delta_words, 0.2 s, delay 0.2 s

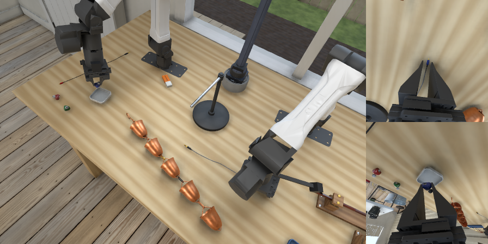R -275 615 592, -4 95 -29, 92 15 35, 21. L 293 658 223, 21 98 5, -46 15 -87, 18. Camera 672, 4 82 57, 100 -5 0

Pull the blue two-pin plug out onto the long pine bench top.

R right 0 tipaway 0 close 5 L left 1 down 1 near 1 tipnear 1 close 8
